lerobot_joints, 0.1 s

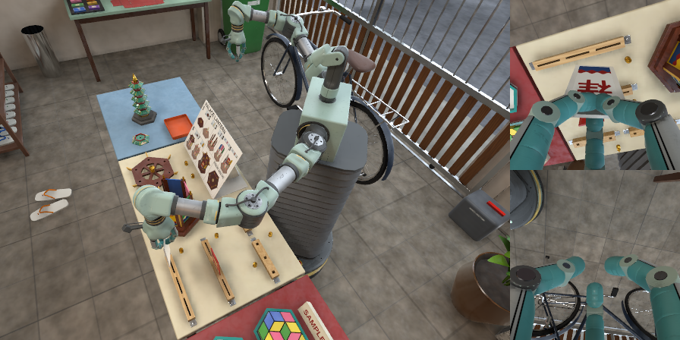R joints 119 53 -110 73 -117 122 -139, 531 -429 376, 0 0 -100, 44 -90 0, 24, tips 0 -20 147, 17 10 147, -17 10 147. L joints 103 73 -93 61 -134 123 -87, 439 647 293, 1 0 -100, 85 -52 0, 0, tips 0 7 145, 5 -1 145, -9 -5 146. Torso joints 392. Base. Camera 77 1048 1241, 13 -64 -76, -96 -27 7
{"right_j1.pos": 119.2, "right_j2.pos": 52.6, "right_j3.pos": -110.2, "right_j4.pos": 73.3, "right_j5.pos": -116.7, "right_j6.pos": 122.0, "right_j7.pos": -139.2, "right_grip.pos": 17, "right_thumb_x.pos": 0.0, "right_thumb_y.pos": -20.3, "right_thumb_z.pos": 146.8, "right_index_x.pos": 17.2, "right_index_y.pos": 9.8, "right_index_z.pos": 146.6, "right_middle_x.pos": -17.2, "right_middle_y.pos": 9.6, "right_middle_z.pos": 146.7, "left_j1.pos": 103.1, "left_j2.pos": 72.9, "left_j3.pos": -93.2, "left_j4.pos": 60.5, "left_j5.pos": -134.1, "left_j6.pos": 123.5, "left_j7.pos": -87.1, "left_grip.pos": 0, "left_thumb_x.pos": 0.0, "left_thumb_y.pos": 7.1, "left_thumb_z.pos": 144.6, "left_index_x.pos": 5.4, "left_index_y.pos": -1.5, "left_index_z.pos": 145.1, "left_middle_x.pos": -8.6, "left_middle_y.pos": -5.4, "left_middle_z.pos": 145.8, "t1.pos": 391.7, "forward.pos": 0.0, "left.pos": 0.0, "turn_left.pos": 0.0}

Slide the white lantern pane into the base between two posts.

{"right_j1.pos": 119.2, "right_j2.pos": 52.6, "right_j3.pos": -110.2, "right_j4.pos": 73.3, "right_j5.pos": -116.7, "right_j6.pos": 122.0, "right_j7.pos": -139.2, "right_grip.pos": 17, "right_thumb_x.pos": 0.0, "right_thumb_y.pos": -20.5, "right_thumb_z.pos": 146.9, "right_index_x.pos": 17.4, "right_index_y.pos": 9.7, "right_index_z.pos": 146.8, "right_middle_x.pos": -17.3, "right_middle_y.pos": 10.1, "right_middle_z.pos": 146.9, "left_j1.pos": 108.9, "left_j2.pos": 68.2, "left_j3.pos": -95.5, "left_j4.pos": 61.3, "left_j5.pos": -136.7, "left_j6.pos": 130.2, "left_j7.pos": -92.4, "left_grip.pos": 20, "left_thumb_x.pos": 0.0, "left_thumb_y.pos": -14.6, "left_thumb_z.pos": 130.4, "left_index_x.pos": -23.2, "left_index_y.pos": 13.4, "left_index_z.pos": 119.7, "left_middle_x.pos": 21.2, "left_middle_y.pos": 12.1, "left_middle_z.pos": 120.8, "t1.pos": 391.7, "forward.pos": 0.0, "left.pos": 0.0, "turn_left.pos": 0.0}
